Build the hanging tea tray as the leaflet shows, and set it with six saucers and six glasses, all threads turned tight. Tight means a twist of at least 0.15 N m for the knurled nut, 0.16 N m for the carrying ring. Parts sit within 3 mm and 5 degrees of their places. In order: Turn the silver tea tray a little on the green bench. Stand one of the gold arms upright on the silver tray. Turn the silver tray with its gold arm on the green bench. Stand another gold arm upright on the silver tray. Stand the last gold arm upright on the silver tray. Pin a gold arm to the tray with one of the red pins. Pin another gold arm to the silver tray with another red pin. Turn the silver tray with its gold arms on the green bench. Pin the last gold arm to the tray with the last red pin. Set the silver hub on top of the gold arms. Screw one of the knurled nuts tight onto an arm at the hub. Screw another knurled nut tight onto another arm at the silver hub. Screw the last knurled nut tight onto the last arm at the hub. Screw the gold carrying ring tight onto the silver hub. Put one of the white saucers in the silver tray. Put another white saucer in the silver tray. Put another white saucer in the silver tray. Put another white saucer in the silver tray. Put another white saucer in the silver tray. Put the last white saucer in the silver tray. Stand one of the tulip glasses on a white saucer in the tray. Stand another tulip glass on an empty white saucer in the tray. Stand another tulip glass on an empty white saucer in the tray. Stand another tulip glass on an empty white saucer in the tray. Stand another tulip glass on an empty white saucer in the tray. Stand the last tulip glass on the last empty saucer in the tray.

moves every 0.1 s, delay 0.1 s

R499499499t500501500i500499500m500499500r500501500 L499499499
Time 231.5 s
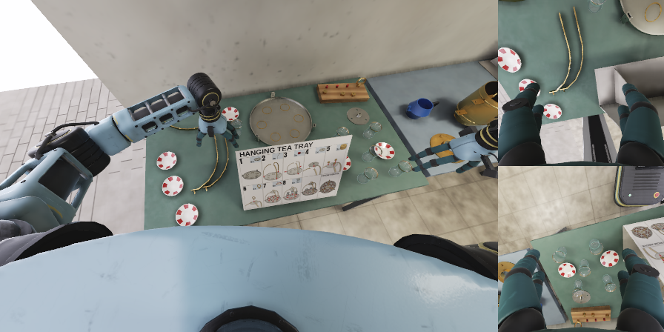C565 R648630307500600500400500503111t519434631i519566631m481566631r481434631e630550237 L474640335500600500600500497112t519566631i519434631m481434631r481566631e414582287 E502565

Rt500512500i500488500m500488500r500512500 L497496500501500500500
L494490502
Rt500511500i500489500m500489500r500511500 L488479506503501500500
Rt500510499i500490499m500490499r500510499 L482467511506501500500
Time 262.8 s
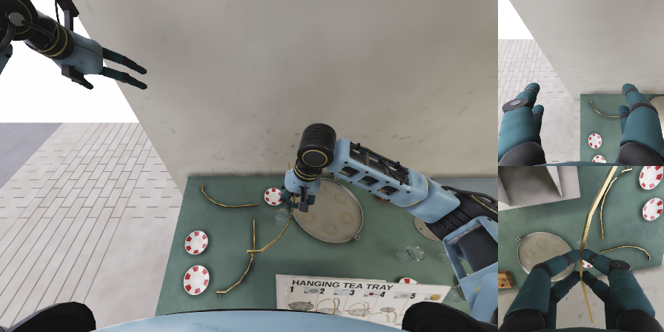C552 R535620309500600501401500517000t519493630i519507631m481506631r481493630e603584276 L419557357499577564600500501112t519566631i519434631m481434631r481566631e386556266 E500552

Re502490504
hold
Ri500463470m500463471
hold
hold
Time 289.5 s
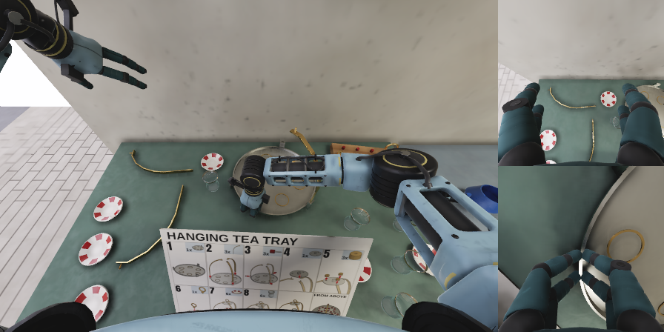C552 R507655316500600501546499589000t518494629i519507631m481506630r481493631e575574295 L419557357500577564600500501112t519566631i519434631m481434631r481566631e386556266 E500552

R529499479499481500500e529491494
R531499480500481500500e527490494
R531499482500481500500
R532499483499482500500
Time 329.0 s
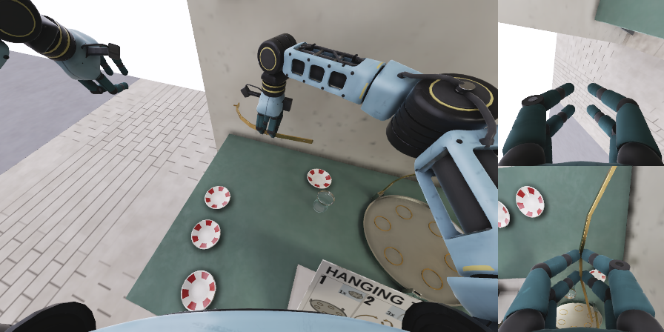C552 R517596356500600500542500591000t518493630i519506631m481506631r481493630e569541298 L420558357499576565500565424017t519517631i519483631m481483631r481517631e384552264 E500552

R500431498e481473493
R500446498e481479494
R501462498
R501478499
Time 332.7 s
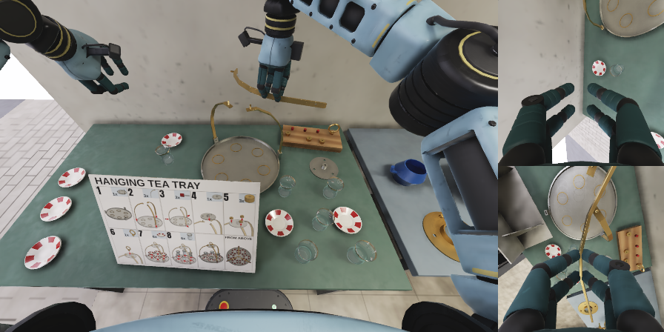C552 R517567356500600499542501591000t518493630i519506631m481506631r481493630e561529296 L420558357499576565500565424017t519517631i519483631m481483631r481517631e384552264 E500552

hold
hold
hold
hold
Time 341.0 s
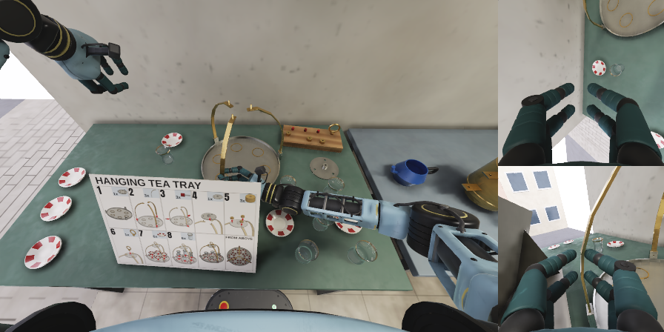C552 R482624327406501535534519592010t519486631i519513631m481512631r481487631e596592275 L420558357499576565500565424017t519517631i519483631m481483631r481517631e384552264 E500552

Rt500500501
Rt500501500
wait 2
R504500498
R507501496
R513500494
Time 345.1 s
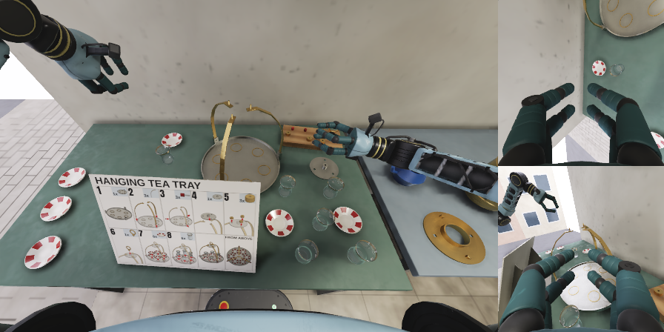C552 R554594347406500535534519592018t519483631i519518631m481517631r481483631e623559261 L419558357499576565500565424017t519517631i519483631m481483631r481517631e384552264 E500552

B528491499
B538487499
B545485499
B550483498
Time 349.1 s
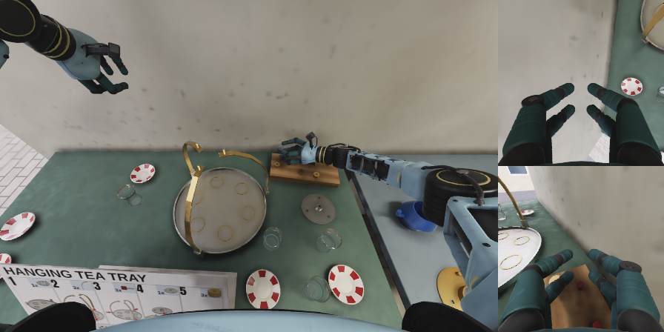C552 R537638372418534546549500587021t519481631i519519631m481519631r481481631e597576285 L419558357499576565500565424017t519517631i519483631m481483631r481517631e384552264 E500552

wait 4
R500496499
R500492499
R500486498500501500500
R500482498500503500500
R501480498501509500500
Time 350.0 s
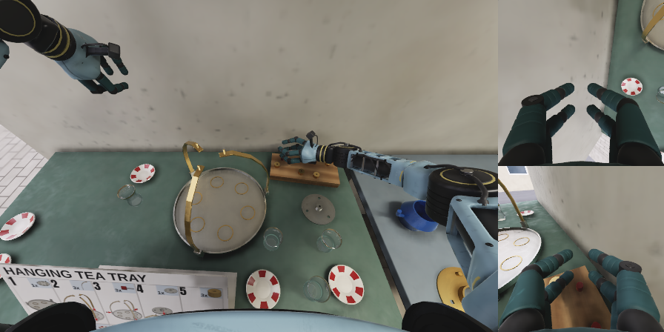C552 R537636372418534546549500587021t519481631i519519631m481519631r481481631e598575285 L420558357499576565500565424017t519517631i519483631m481483631r481517631e384552264 E500552

R500480498501516500500
R500485497500523500500
R497490496500528500500
R496494495500530500500
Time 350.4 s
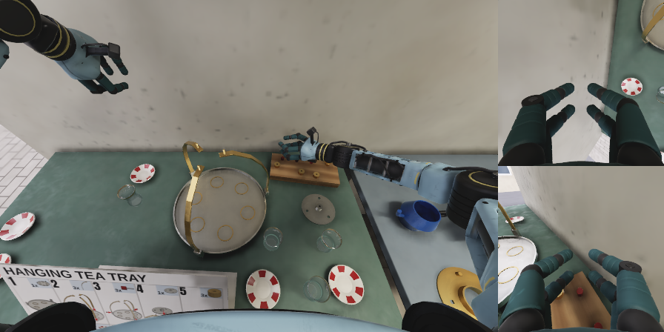C552 R537631372426534558562500579021t519481631i519519631m481519631r481481631e605573280 L419558357499576565500565424017t519517631i519483631m481483631r481517631e384552264 E500552

R497496495500532500500
R500497497500535500500
R505498499500540499500e451583453
R508501500500545500500e432576460
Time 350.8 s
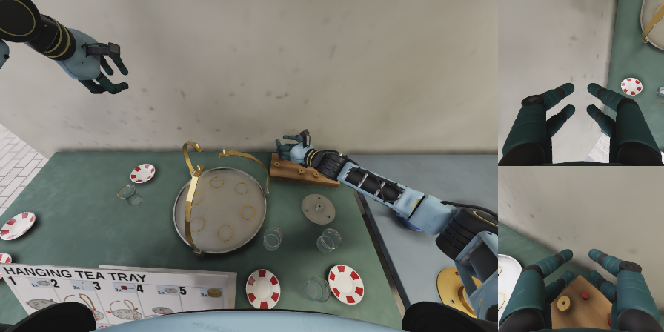C552 R534629371445534576581500558021t519481631i519519631m481519631r481481631e605591268 L419558357499576565500565424017t519517631i519483631m481483631r481517631e384552264 E500552

R508504499501547500500e419562470
R506510498501544501500e418546479
R503515498501538500500e425530488
R500519497501528500500e443517495
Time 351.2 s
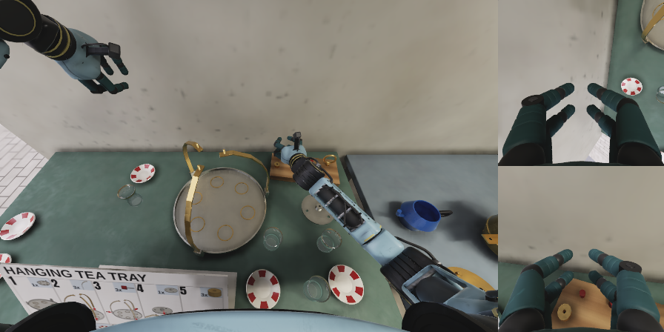C552 R537630372490535593599500511021t519481631i519519631m481519631r481481631e584612257 L420558357499576565500565424017t519517631i519483631m481483631r481517631e384552265 E500552

R498521498501518500500
R498519498
R499515498
R500509498500502500500
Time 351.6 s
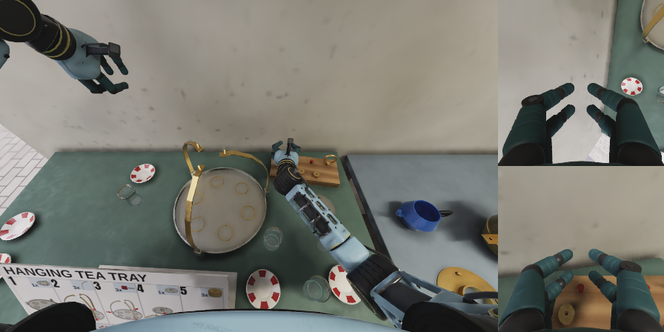C552 R537635372513535593599500486021t519481631i519519631m481519631r481481631e570616255 L420558357499576565500565424017t519517631i519483631m481483631r481517631e385552265 E500552

R500505499
hold
hold
hold
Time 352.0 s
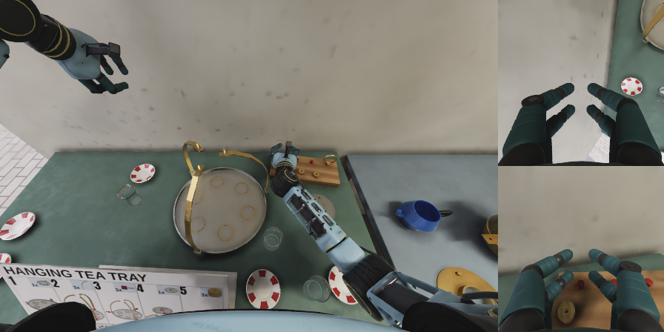C552 R537638372515535593599500484021t519481631i519519631m481519631r481481631e568616255 L420558357499576565500565424017t519517631i519483631m481483631r481517631e384552265 E500552

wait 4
R501499499
hold
R501501499
R501504499
R501507499
R501509499e494501497
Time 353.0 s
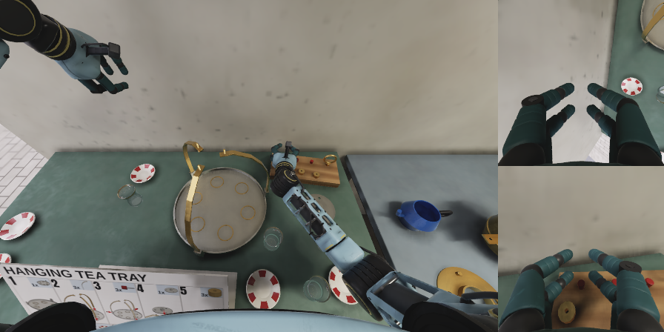C552 R537639372515535593599500484021t519481631i519519631m481519631r481481631e568616255 L420558357499576565500565424017t519517631i519483631m481483631r481517631e384552265 E500552

R501510499501500500500e491502496
R501511499e489502495
R501510499e490502496
R501508499e490501496
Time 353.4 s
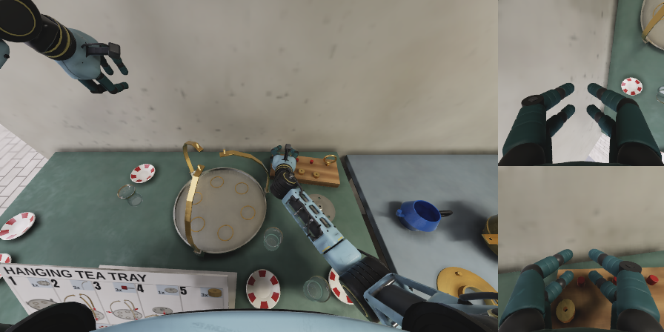C552 R537642372515534593599500484021t519481631i519519631m481519631r481481631e566617254 L420558357499576565500565424017t519517631i519483631m481483631r481517631e384552264 E500552

R501506499e490501496
Re491501497
hold
hold
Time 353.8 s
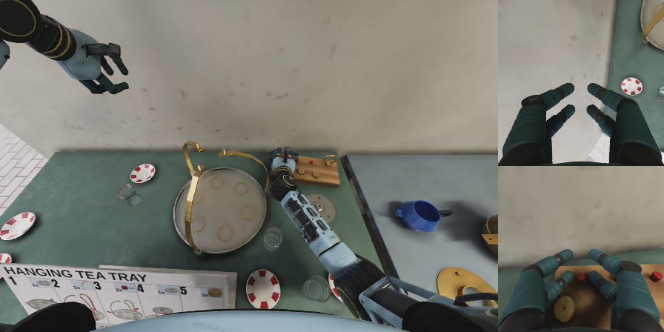C552 R537645372515534593599500484021t519481631i519519631m481519631r481481631e563617253 L420558357499576565500565424017t519517631i519483631m481483631r481517631e384552264 E500552

R501500499
hold
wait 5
Rt500508500i500492500m500491500r500509500
hold
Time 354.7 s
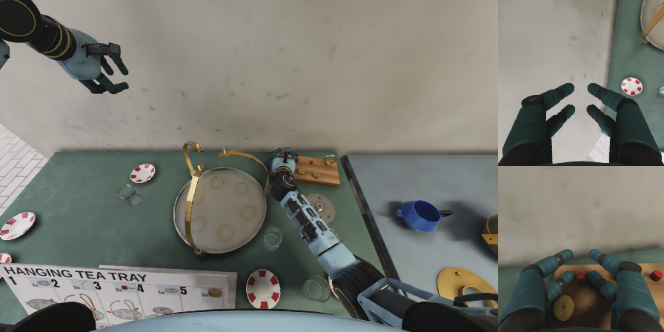C552 R537645372515534593599500484021t519481631i519519631m481519631r481481631e562618252 L420558357499576565500565424017t519517631i519483631m481483631r481517631e384552264 E500552

Rm500491499r500509499
Rm500492499r500508499
Rm500489497r500511497
hold
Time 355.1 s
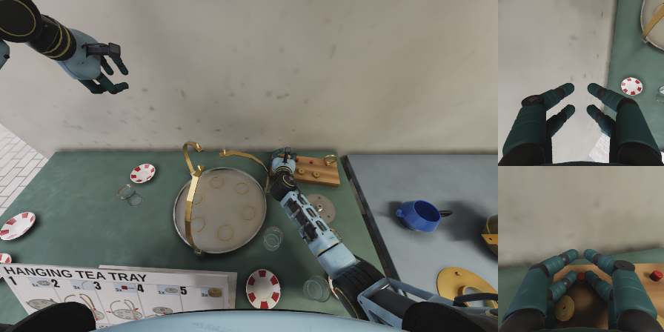C552 R537645372515534593599500484006t519489631i519511631m481512631r481487632e562618252 L420558357499576565500565424017t519517631i519483631m481483631r481517631e385552264 E500552

hold
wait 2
R501496499
R501493499
R501486499
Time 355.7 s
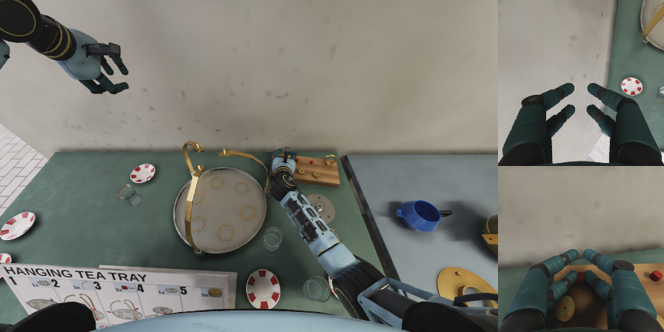C552 R537644372515534593599500484005t519489631i519511631m481512632r481488632e562618252 L420558357499576565500565424017t519517631i519483631m481483631r481517631e385552264 E500552

R500480500
R500473500
R500467500
R501460499
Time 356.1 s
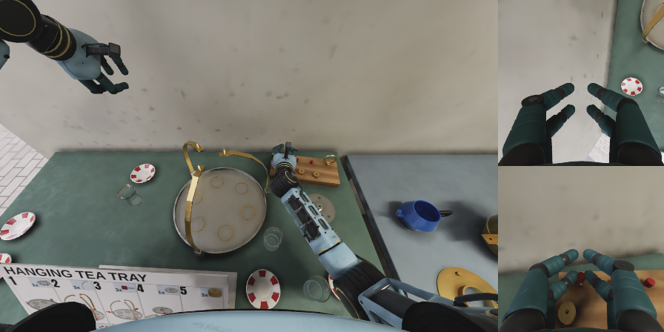C552 R537638372515534593599500484005t519489631i519511631m481512632r481488632e563618252 L420558357499576565500565424017t519517631i519483631m481483631r481517631e384552264 E500552

R501453499
R501444499e504496511
R501436500e503494516
R501430500e501492521
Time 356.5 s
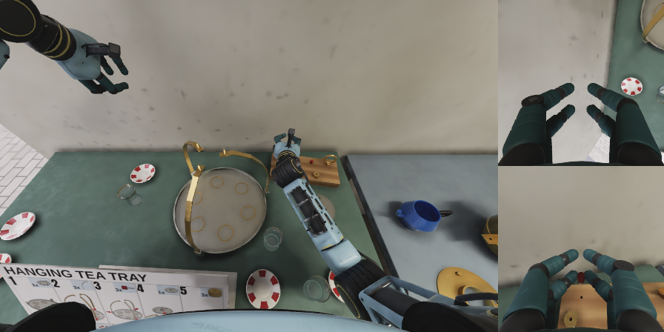C552 R537623372515534593599500484005t519489631i519511631m481512632r481488632e564617253 L420558357499576565500565424017t519517631i519483631m481483631r481517631e384552265 E500552

R501426499e497490524
R500423499e494487528
R501423499e491484531
R501429499e490483532
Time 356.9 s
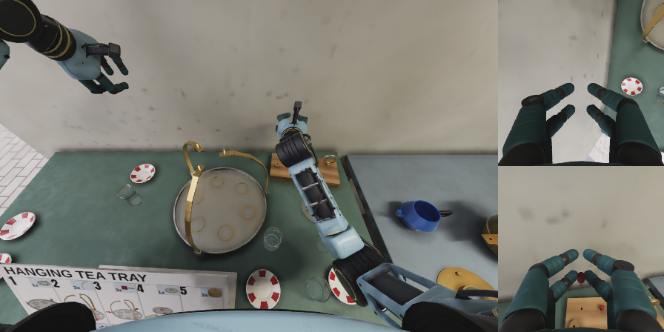C552 R537599372515534593599500484005t519489631i519511631m481512632r481488632e563615260 L420558357499576565500565424017t519517631i519483631m481483631r481517631e384552264 E500552

R501437499e490482530
R501452499e492484525
R501465499500500501500
R501480499
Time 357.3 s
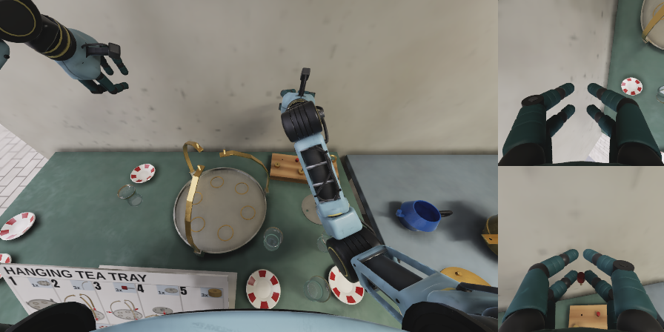C552 R537579372515534593599500484005t519489631i519511631m481512632r481488632e560609269 L420558357499576565500565424017t519517631i519483631m481483631r481517631e385552264 E500552

R501490499
hold
hold
hold
Re504498502
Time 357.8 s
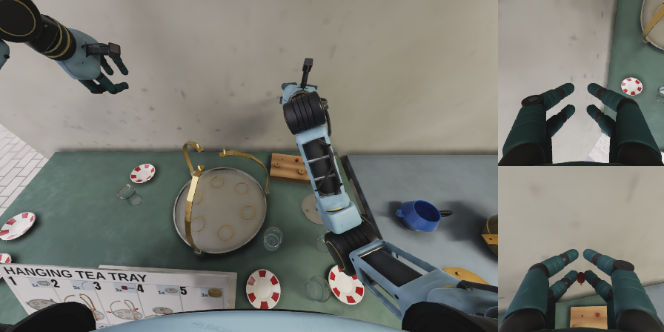C552 R537576372515534593599500484005t519489631i519511631m481512632r481488632e559607272 L420558357499576565500565424017t519517631i519483631m481483631r481517631e384552264 E500552

R500499498e523492509
Re543483517
Re557473523
Re561464525
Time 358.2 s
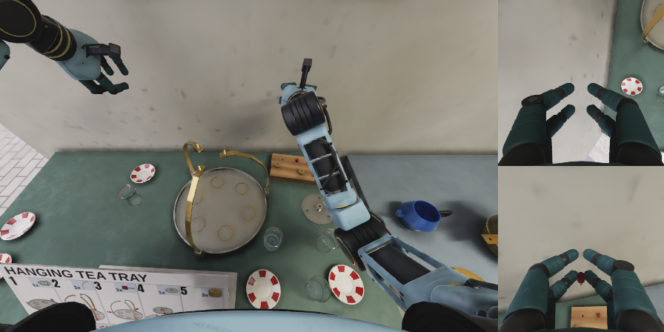C552 R537576372515534593599500484005t519489631i519511631m481512632r481488632e565606274 L420558357499576565500565424017t519517631i519483631m481483631r481517631e385552264 E500552

Re558457524
Re552451522
Re546446519
Re540443516
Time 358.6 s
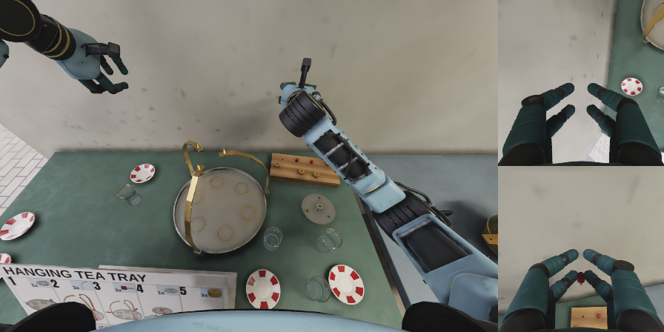C552 R536576372515533593599500484005t519489631i519511631m481512632r481488632e583593282 L420558357499576565500565424017t519517631i519483631m481483631r481517631e384552264 E500552

Re530448513
R504500500
hold
hold
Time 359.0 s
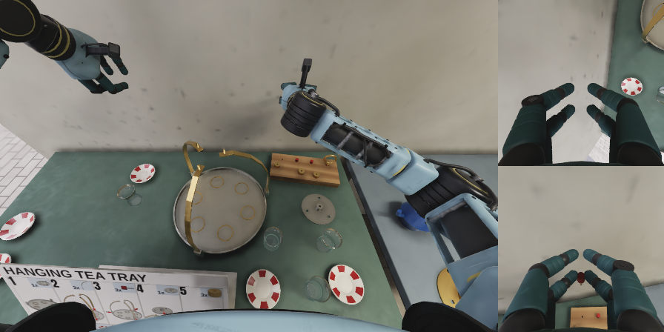C552 R537576372515533593599500484005t519489631i519511631m481512632r481488632e594577287 L420558357499576565500565424017t519517631i519483631m481483631r481517631e384552264 E500552

hold
hold
B500501500
B500504500
B500511500
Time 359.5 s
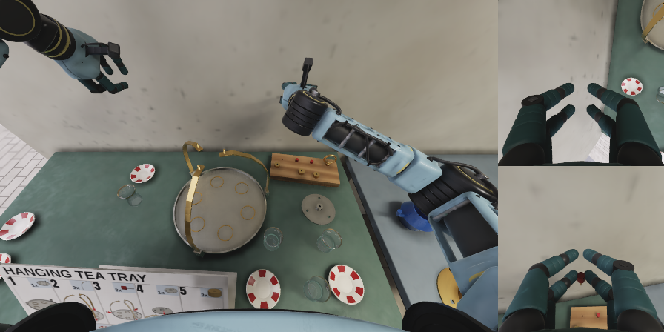C552 R537576372515534593599500484005t519489631i519511631m481512632r481488632e595576287 L420558357499576565500565424017t519517631i519483631m481483631r481517631e384552264 E500552

B500519500
B500526501
B500532501
B500538501
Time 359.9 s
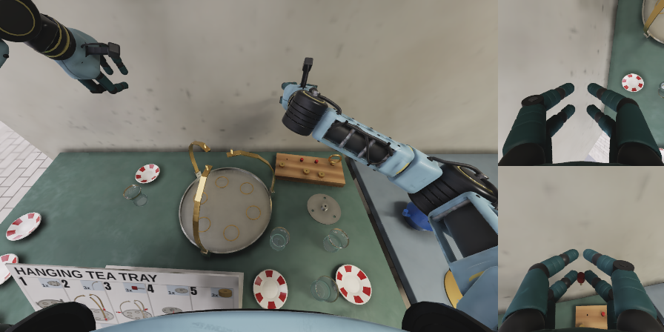C552 R537576372515534593599501484005t519489631i519511631m481512632r481488632e594576287 L419557357499576565500565424017t519517631i519483631m481483631r481517631e383552264 E500552

B500544500
B500550500
B500554501
B500558501
